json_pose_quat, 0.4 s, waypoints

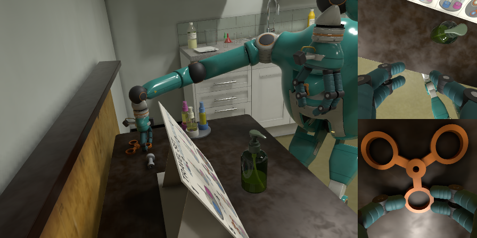R 628 -456 -1, 0 -1 -100, -69 -73 1, 31, tips 0 -24 129, 12 24 130, -12 25 130. L 513 149 280, 9 -8 -99, -33 -94 5, 35, tips 0 27 145, 12 -26 146, -12 -25 146. Base. Camera 1116 398 527, -57 -72 -39, -75 65 -11
{"right": {"position": [0.628, -0.456, -0.001], "rotation": [0.006, 0.930, -0.369, 0.003], "gripper": 0.031, "thumb": [0.000, -0.024, 0.129], "index": [0.012, 0.024, 0.130], "middle": [-0.012, 0.025, 0.130]}, "left": {"position": [0.513, 0.149, 0.280], "rotation": [0.033, 0.985, -0.164, 0.049], "gripper": 0.035, "thumb": [0.000, 0.027, 0.145], "index": [0.012, -0.026, 0.146], "middle": [-0.012, -0.025, 0.146]}, "base": [0.000, 0.000, 0.000]}

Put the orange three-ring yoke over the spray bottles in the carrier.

{"right": {"position": [0.626, -0.455, 0.019], "rotation": [0.007, 0.930, -0.368, 0.001], "gripper": 0.016, "thumb": [0.000, -0.018, 0.126], "index": [0.012, 0.019, 0.128], "middle": [-0.012, 0.019, 0.128]}, "left": {"gripper": 0.036, "index": [0.012, -0.027, 0.146], "middle": [-0.012, -0.026, 0.146]}}
